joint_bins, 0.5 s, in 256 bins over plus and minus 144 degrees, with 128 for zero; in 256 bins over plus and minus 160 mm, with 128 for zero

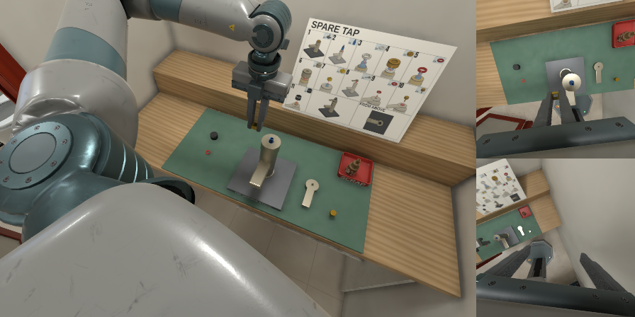R joints 164 18 -129 76 -33 109 -128, 464 -182 776, 4 -14 -99, -22 -97 12, 128. L joints 99 63 -101 131 -87 87 -93, 444 313 262, -3 2 -100, 34 -94 -3, 16. Torso joints 855. Base. Head 44 56. Camera 106 52 718, 40 39 -83, 70 -72 0

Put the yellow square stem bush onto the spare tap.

128 128 128 128 128 128 128 255 124 123 127 125 125 126 130 22 128 128 128 128 128 128
